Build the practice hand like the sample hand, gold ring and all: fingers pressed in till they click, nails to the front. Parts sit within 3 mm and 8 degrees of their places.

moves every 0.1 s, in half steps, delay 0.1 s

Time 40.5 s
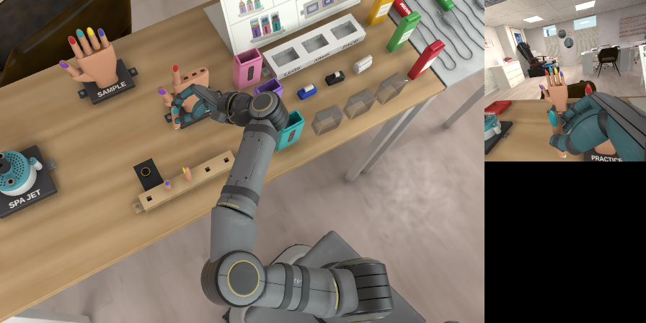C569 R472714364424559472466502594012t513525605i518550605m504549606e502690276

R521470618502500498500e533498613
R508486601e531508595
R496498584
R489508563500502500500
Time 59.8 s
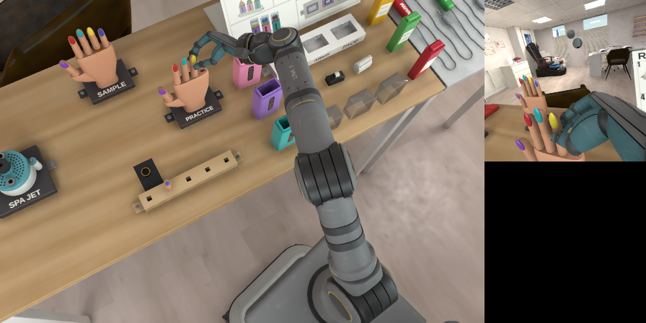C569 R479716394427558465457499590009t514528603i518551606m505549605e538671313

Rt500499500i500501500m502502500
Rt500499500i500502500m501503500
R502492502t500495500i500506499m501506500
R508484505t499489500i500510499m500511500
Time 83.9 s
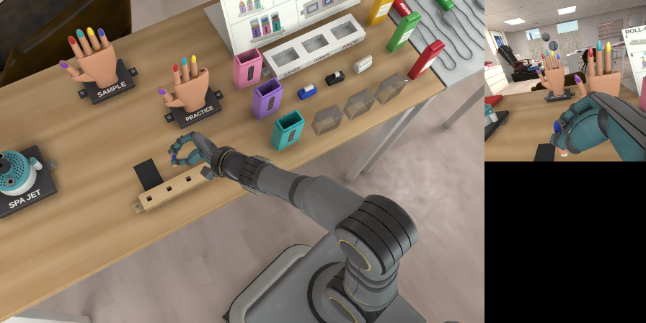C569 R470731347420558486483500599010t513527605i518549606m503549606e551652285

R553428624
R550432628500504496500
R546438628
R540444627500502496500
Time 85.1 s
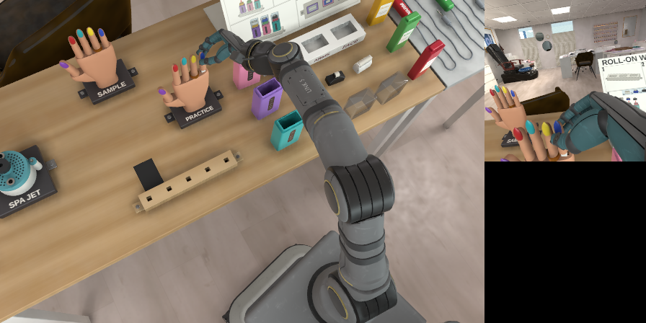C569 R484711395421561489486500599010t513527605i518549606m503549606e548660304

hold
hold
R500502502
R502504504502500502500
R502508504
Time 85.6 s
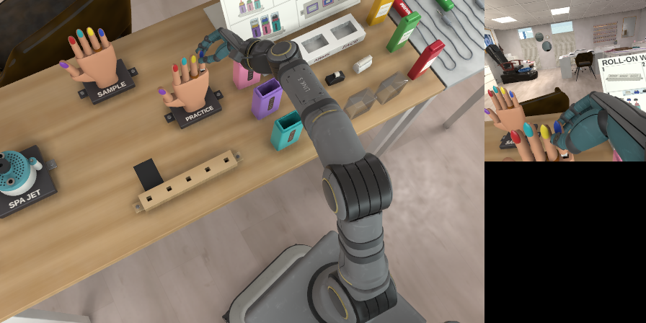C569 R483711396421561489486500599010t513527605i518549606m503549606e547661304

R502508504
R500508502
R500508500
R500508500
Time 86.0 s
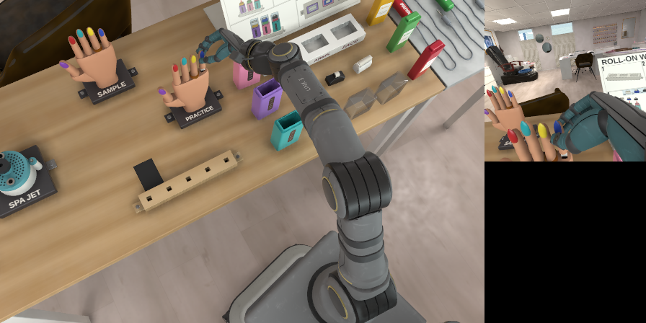C569 R483712397421560490486499599010t513527605i518549606m503549606e547661305

R500508500
R500510500
R500510500
R500512500
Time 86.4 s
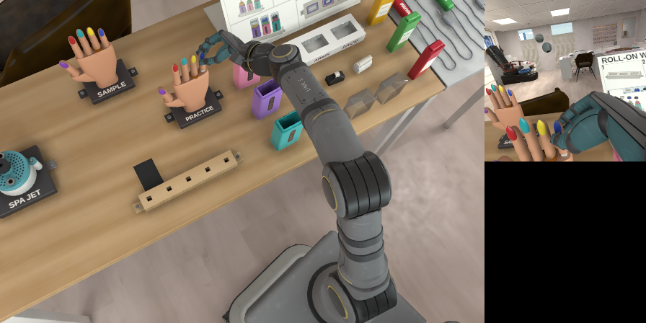C569 R483714397421560490486499599010t513527605i518549606m503549606e547661305

R500510500
R500510500
hold
hold
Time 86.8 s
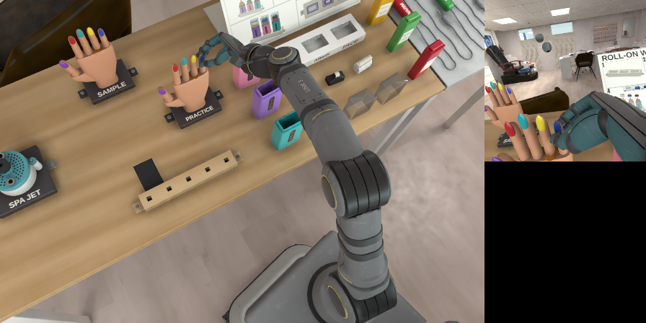C569 R483716397421560489486499599010t513527605i518549606m503549606e547662306

hold
hold
R500500500t502514496i499490496m500494497
R500504500t504528488i499481491m501489495
R500510498t506540476i498473484m501485491
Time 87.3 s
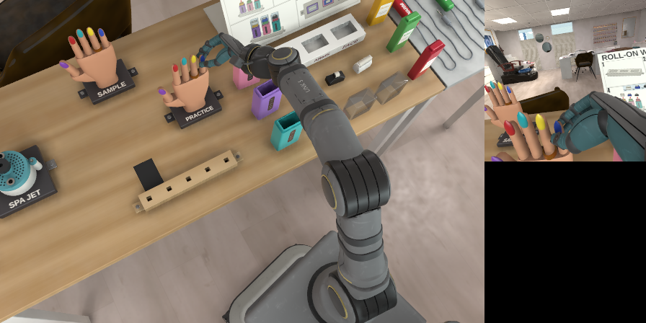C569 R483716397421560490486499599008t513528605i517548605m503549605e547662306

R500512498t506538477i499475485m501486492
R502514498t504531484i500479490m500488494
R500516498t504534481i499477488m498487494
R500520500t504537477i498475485m497485492
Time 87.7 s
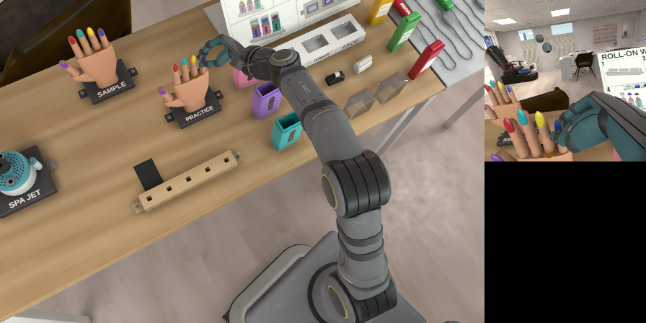C569 R484717396421560490486499599006t515529604i518547605m506549605e547662306

R500524500t504538476i498473484
R500528500
R500530500t502538476
R500532500t503539475m496486493
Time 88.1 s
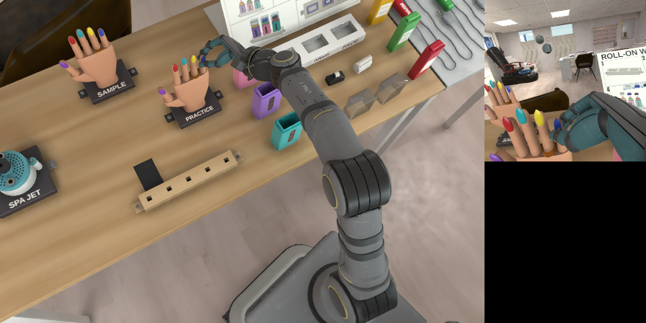C569 R484717396420559490486498599005t517530604i518547605m508549605e547662307

R498536500
R500536500
R500502504500500500500
hold
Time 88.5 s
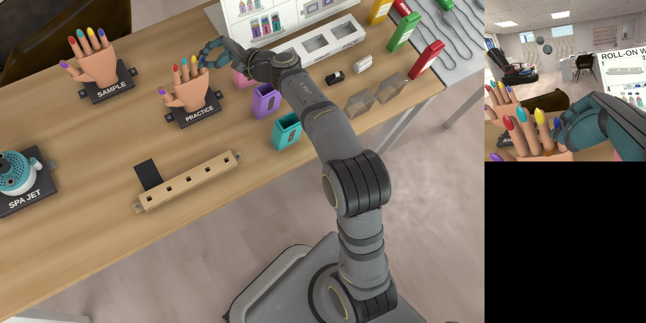C569 R484718396420559490486497599005t518531604i518548605m506549605e547662307

hold
R500504504
hold
hold
R500502504
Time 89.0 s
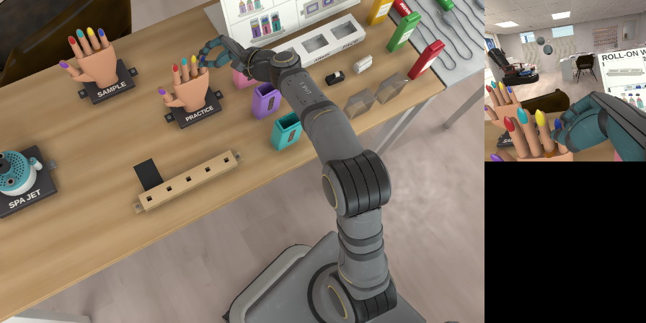C569 R483717396420559490486497599005t516530604i518548605m506549605e547662307

R502498504
hold
R502498504
hold
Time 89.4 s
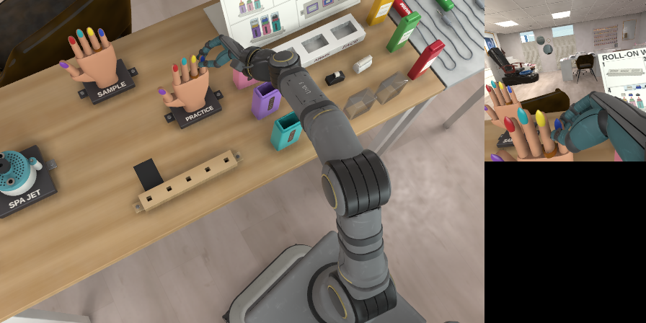C569 R483717396420559490486497599005t516530604i518548605m506549605e547662307

hold
Rt503531483i499479489m499488494
R502500504t501511496i500492497m499496498
Rt500499500i500501500m500501500
R502502502
Rt500500499i500502500m501502500
Rt500500499i500502500m500503500
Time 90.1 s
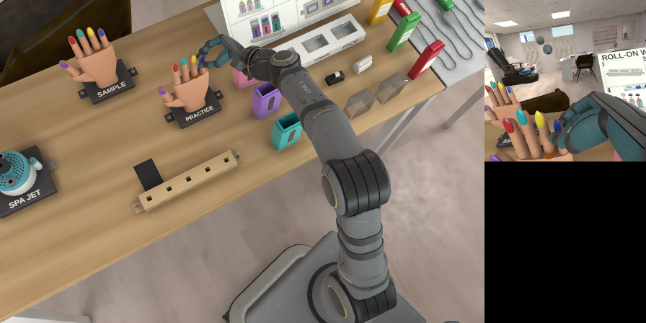C569 R483717397420559490486497599010t516527604i518549606m506550605e547662307

R510498503t499496499i500506499m500507500
R520496504t498489500i500512499m499512500
R534494505498502500500t497482500i500516500m499516501
R542494501498506500500t498487501m498512501
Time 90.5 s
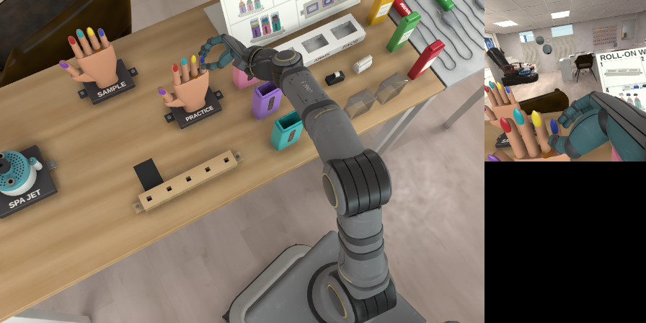C569 R485717397420559490486498599026t515520604i518558605m506560605e548662307

R557496492498518500500t499493500i500507500m498506500
R568500481498526500500i500503500
R572502471496532500500
R569504469496530500500
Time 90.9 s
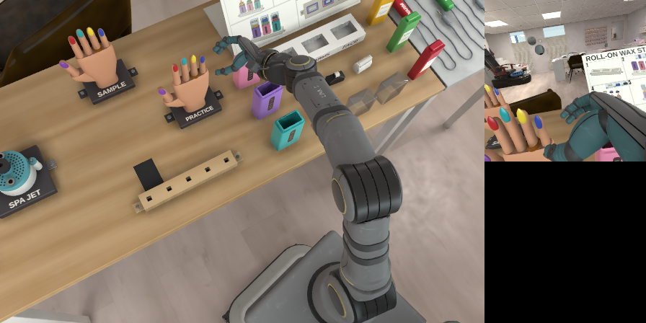C569 R494716396419559497496499600045t513510604i518568605m504568605e550659303

R548504478
hold
hold
hold
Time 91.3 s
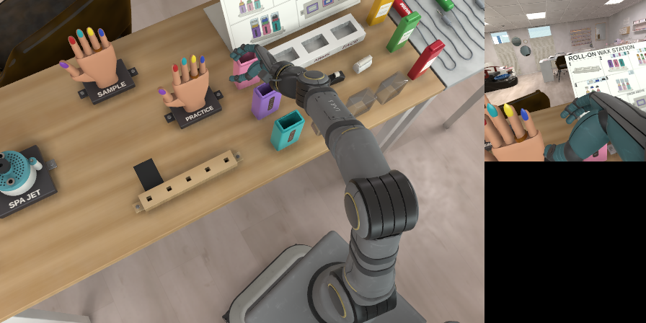C569 R501717392419559505507500600045t513510604i518568605m504568605e554655296

R500500500
hold
hold
R500500500
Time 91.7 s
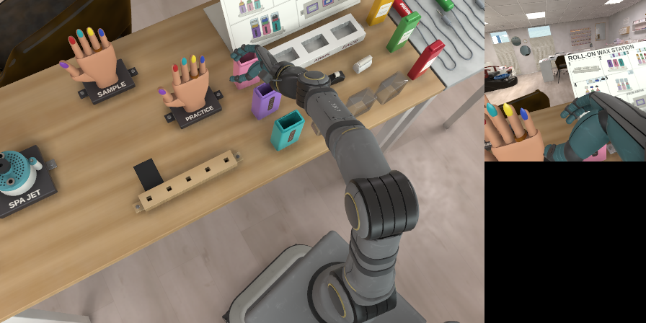C569 R502717392420559505507500600045t513510604i518568605m504568605e554655296

hold
hold
hold
hold
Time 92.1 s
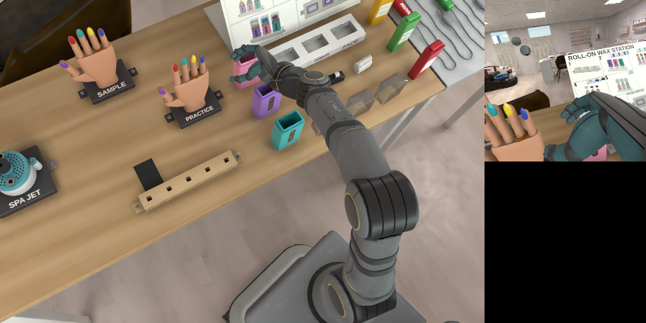C569 R502717392420559505507500600045t513510604i518568605m504568605e554655296

done
